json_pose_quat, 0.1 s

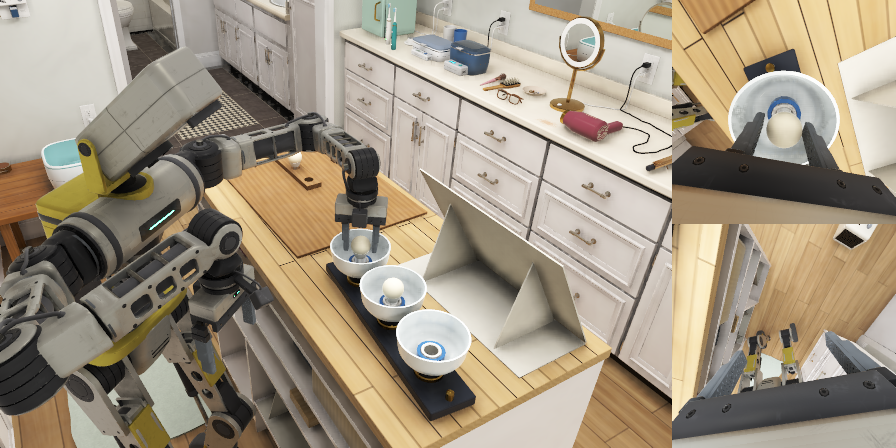R 360 -161 211, 0 0 -100, 0 -100 0, 110. L 412 285 123, 0 0 -100, 96 26 0, 53. Base. Camera 789 -708 881, -34 76 -55, 92 40 0
{"right": {"position": [0.360, -0.161, 0.211], "rotation": [0.000, -1.000, 0.000, 0.000], "gripper": 0.110}, "left": {"position": [0.412, 0.285, 0.123], "rotation": [0.001, 0.606, 0.795, 0.001], "gripper": 0.053}, "base": [0.000, 0.000, 0.000]}

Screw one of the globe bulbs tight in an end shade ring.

{"left": {"position": [0.413, 0.284, 0.123], "rotation": [0.001, 0.400, 0.917, 0.001]}}
